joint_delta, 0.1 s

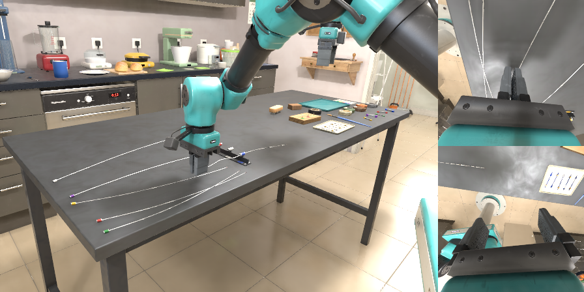R joints 7 8 105 -22 66 2, 480 -453 1133, 0 0 -100, 0 -100 0, 94. L joints -21 53 91 -26 47 112, 675 34 883, 1 -1 -100, 94 -33 1, 5. Camera 308 658 1215, 42 -84 -35, -89 -46 4

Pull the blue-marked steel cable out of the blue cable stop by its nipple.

R500500500500500500500 L540489494493505461495
